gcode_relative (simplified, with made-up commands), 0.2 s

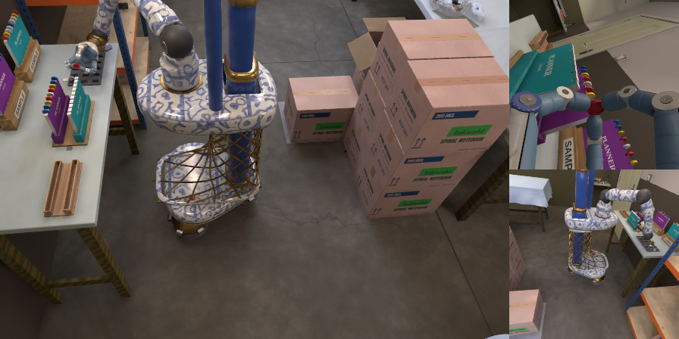R 444 -74 923, 19 97 15, 69 -24 69, 17, tips 0 -13 133, 15 9 132, -17 10 132. Base. Camera -14 1177 1915, -12 -58 -80, -99 13 6

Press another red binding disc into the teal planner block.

G91 G1 X-2.3 Y15.7 Z7.1 A1.7 B-1.3 C-0.7 S2.1
